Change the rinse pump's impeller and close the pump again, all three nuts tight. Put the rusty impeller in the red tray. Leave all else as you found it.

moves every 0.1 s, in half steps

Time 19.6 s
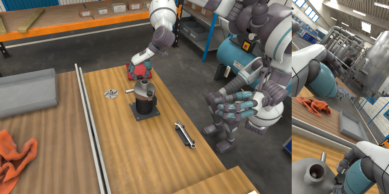C543 R494653463500600500400500498034t521530653i530585654m506585655e532559571 L569614370402517506511533594047t522476653i530409655m506409654e671714430

R490498526500516500500
R478496548500534500500
R467498540500540500500e501494493
R461500513501540501500
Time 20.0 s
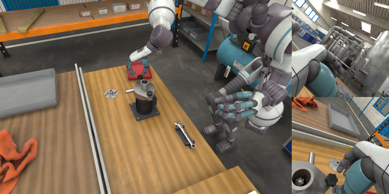C543 R490652470500600499401501517034t521530653i530585654m506585655e532559573 L569614370402517506511533594047t522476653i530409655m506409654e671714430

R464500498501540501500
R471500490501540501500t502502500
R481502485501542501500t506503500
R490502478501540501500t510502501e498502434
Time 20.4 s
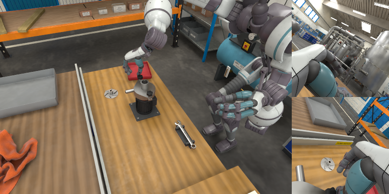C543 R485652470500600500409501541033t514531652i530585654m506585655e531561564 L569614370402517506511533594047t522476653i530409655m506409654e671714431

R504502469501534501500t511498502
R515502465501526501500t510494502
R525504472t507489502
R530504484501504501500t502488502
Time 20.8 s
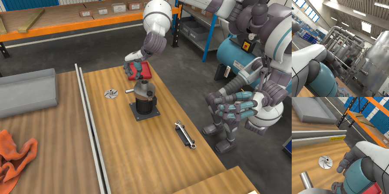C543 R486652464500600500420500560031t527534653i530585654m506585655e531561553 L569614369402517506511533594047t522476653i530409655m506409654e671714430

R530502497t498493501
R527500508t496496501
R521500519t495499500
R515500525t495501500
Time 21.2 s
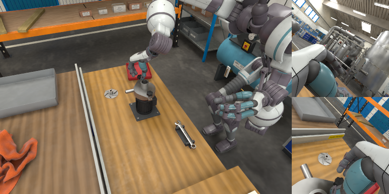C543 R492652465500600500420500560040t525525654i530585654m506585655e531560555 L570614370402517506511533594047t522476653i530409655m506409654e671714430

R503500530t495504499e503490524
R492500530t496505499
R481500524t498507499
R474502517t501507499
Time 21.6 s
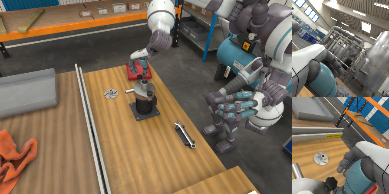C543 R491652471500600500420500560038t518527654i530585654m506585655e531559560 L570614370402517506511533594047t522476653i530409655m506409654e671714430

R469502504t503506499
R470500495t505505499
R475500483
R480500474t506500501
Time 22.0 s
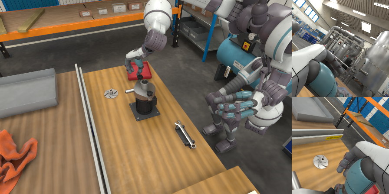C543 R485652471500600500420500560028t519536652i530585654m506585655e531561560 L569614370402517506511533594047t522476653i530409655m506409654e671714430

R491500468t505496501e501498466
R503500467t503494502
R506500478t501492502
Rt498491502
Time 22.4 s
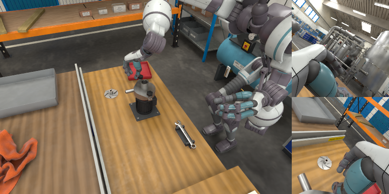C543 R484652465500600500420500560030t526535653i530585654m506585655e531561554 L569614369402517506511533594047t522476653i530409655m506409654e671714430

R501502499t496493501
Rt495495500
Rt494496500
R511502488t493497500
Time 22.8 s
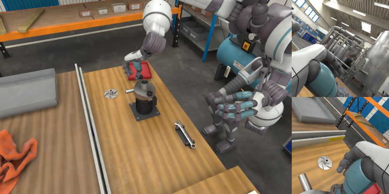C543 R484652465500600500420500560034t526530654i530585654m506585655e531561554 L569614370402517506511533594047t522476653i530409655m506409654e671714430

R524502470t493497500
R540502474t493497500
R547500496t495499499
R537498509t500506500i500497500m500496500e503488511
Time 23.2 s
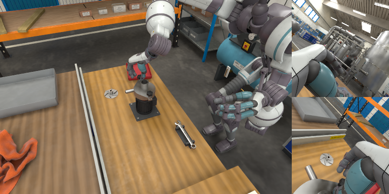C543 R491652462500600500420499560037t519527653i530585654m506585655e531561551 L569614369402517506511533594047t522476653i530409655m506409654e671714430

R519500509499498499500t502507500i500495500m500495500e502492510
Rt503506500m500495500e500498506
Rt502506500i500495500m500495500
R499500499t501505500i500495500m500495500
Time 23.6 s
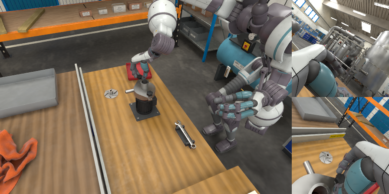C543 R494652463500600500420500559025t521534653i530580655m506579655e531560553 L569614370402517506511533594047t522476653i530409655m506409654e671714430

Rt501500500i500495500m500495500
R500500500500476500500t501505499i500497499m500499499
R501500499500438500500t501514496i500493497m500497498e503488556
R503500500500412500500t502522494i499489496m500495497
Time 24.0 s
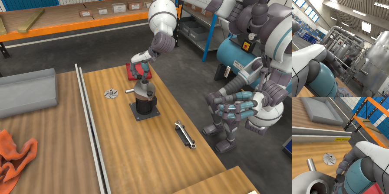C543 R494652462500600500409500542022t521536653i530578654m506578654e531559558 L569614370402517506511533594047t522476653i530409655m506409654e671714430

R503500503499404499500t502521493i499488496m500494497e505498599
R503500503500404497500t502521494i499487496m500492497
R501500501499404499500e507518603
R500500503499406499500
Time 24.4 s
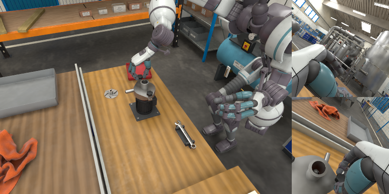C543 R494652462500600501403500474020t521537653i530578654m505578654e532560577 L570614370402517506511533594047t522476653i530409655m506409654e671714430

R502500504497412497500e511514577
R500500503497422497500e511506556
R500500503497432497500
R497500503499440499500e503516530
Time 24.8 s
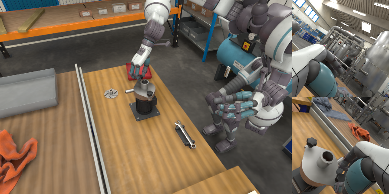C543 R495652463499600501433500426020t521537653i530578654m505578654e534562589 L570614370402517506511533594047t522476653i530409655m506409654e671714430

R497500503500444497500
R499498501500462497500
R499496501
R499492501499496499500
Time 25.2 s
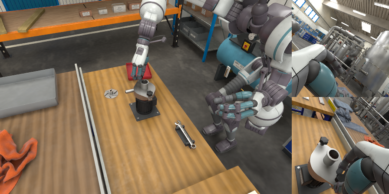C543 R495652463500600500456500410020t521537653i530578654m505578654e534566592 L569614370402517506511533594047t522476653i530409655m506409654e671714430

R500488500
Rt501519494
Rt501514496i500491497m501494498
hold
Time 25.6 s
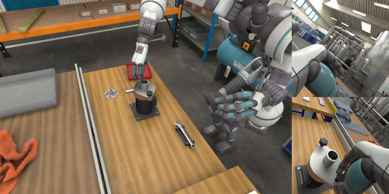C543 R495650463500600500457500410020t521537653i530578654m505578654e534566593 L569614370402517506511533594047t522476653i530409655m506409654e671714430

hold
R502476504500502500500t501514496
R508458515500506500500
R524482545500516500500t501515496i500490498e517502550
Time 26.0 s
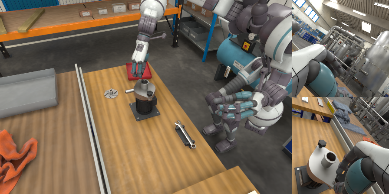C543 R495646464500600500455500411020t521537653i530577654m506578654e535564595 L569614370402517506511533594047t522476653i530409655m506409654e671714430

R538528574500528500500t501514496i500491498e521520573
R543566587500536500500t501515496i499490497
R540584579500538500500t501518495i499489496m501493497
R531604558501538501500t501520494i499488496m501492497
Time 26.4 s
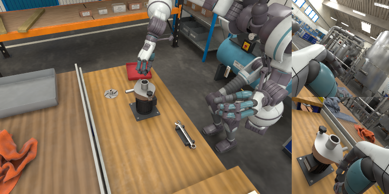C543 R503657481500600500435500424020t521537653i530577654m506578654e539570609 L570614370402517506511533594047t522476653i530409655m506409654e671714430

R522614536501538501500t502521494i500487496e489556506
R514618521500536500500m500492497e481558485
R508612512500532500500e478562477
R503586508501524501500
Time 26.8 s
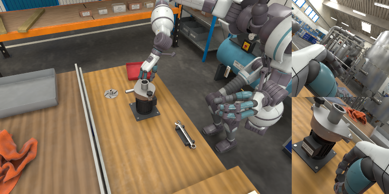C543 R506681486500600500418500443020t520537653i531577654m506578654e536583608 L569614370402517506511533594047t522476653i530409655m506409654e671714430

R503562505501514501500
R501540501
R501534501t501514496i499491497m501494498
R501532499i499492497e495514493
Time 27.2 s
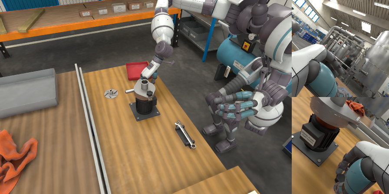C543 R507691487500600501414500448020t520537653i531577654m506578655e534590606 L570614370402517506511533594047t522476653i530409655m506409654e671715430

R500530500t501511497i499494498m500495498e495512488
R500520500t500504499i500498499m500498499
R501510501t500501500i501500500m499500500
R500500500t501500500m500501500
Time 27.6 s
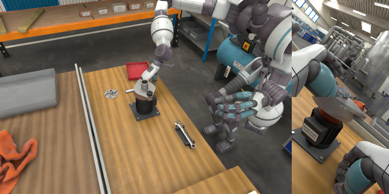C543 R507696487500600501414500448022t520536653i531578654m506578655e534592605 L569614370402517506511533594047t522476653i530409655m506409654e671714430

Rt501500500i500501500m500501500
Rt500499500m500501500
Rt500498500i500503500m500503500
Rt500493500i500508500m500508500
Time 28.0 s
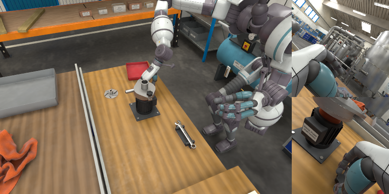C543 R507696487500600501414500448025t521534653i531579654m505580655e534592605 L569614370402517506511533594047t522476653i530409655m506409654e671714430

Rt500491500i499511500m500510500
Rt501492500i499510500m500509500
hold
Ri500502500
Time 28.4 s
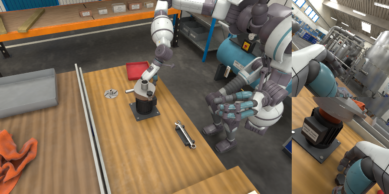C543 R507696487500600501414500448045t521525653i530591654m505591655e534592605 L569614370402517506511533594047t522476653i530409655m506409654e671714430

R500496500 L499500501499502499500
R500476500 L484504515491510492500e536488454
R499452501 L463508532483520482500e552476418
R495434509499500504500 L443512548473530473500e548460384
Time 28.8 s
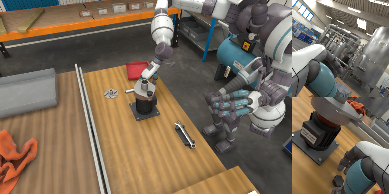C543 R506691487499600500414500448046t521525653i530591654m505591655e534589606 L566615373403523511520538590047t522476653i530409655m506409654e676712422

R490428523498500509500 L428516565464540465500e532442362
R480422544495500514500 L419518572460544461500e513424348
R471412560494500522500 L416518575460546461500
R467410570494500524500 L418518577461546460500
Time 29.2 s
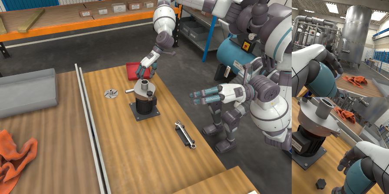C543 R503677493491600498415491448046t521525653i530591654m505591655e541583619 L552620386416548526550549571047t522476653i530409655m506409654e679698393

R466410571494500524500e560490586 L418516577463544461500
R465414568494500524500e561492582 L419518572463542461500e406408413
R467418564494500524500e562500577 L422520569463542464500e377432457
R468422563493500523500e562514575 L422518572464542465500e368434473
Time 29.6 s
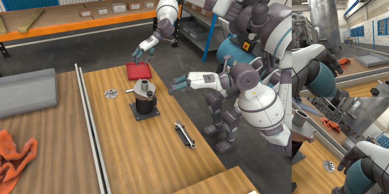C543 R495656509471596493419472449046t521525653i530591654m505591655e554582636 L535626403447579530584544533047t522476653i530409655m506409654e661679374

R469422561494500522500e563530570 L422516575464542465500e370420477
R475432555495500520500 L422516575463542464500e368412486
R480448544497500516500 L420518576463542464500
R486466528496500510500 L420522576463542464500
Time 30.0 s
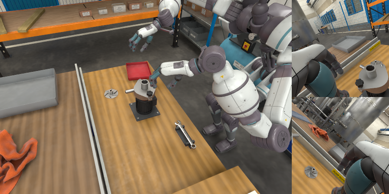C543 R489641521458590490424459450046t521525653i530591654m505591655e565587649 L520631418477596518597524496047t522476653i530409655m506409654e633663372

R492486512 L425526575464540465500
R497498503 L440530561472532472500
L464538537485518484500
L485544514
